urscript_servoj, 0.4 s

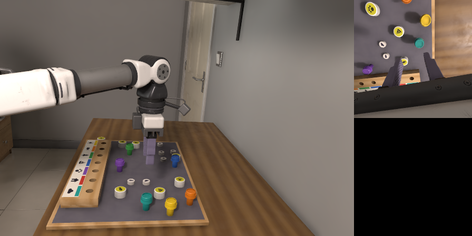R joints 77 101 -82 97 -78 96 -149, 697 -240 162, 0 0 -100, -18 -98 0, 44. Torso joints 602. Base. Camera 478 -851 459, 41 87 -28, 91 -41 9
servoj([1.3496, 1.7657, -1.4288, 1.6920, -1.3607, 1.6823, -2.5949])
rq_move(152)
set_torso([0.602])
set_base([0.000, 0.000, 0.0000])

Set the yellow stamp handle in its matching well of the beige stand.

servoj([1.2616, 1.6880, -1.5355, 1.4607, -1.4685, 1.6116, -2.7011])
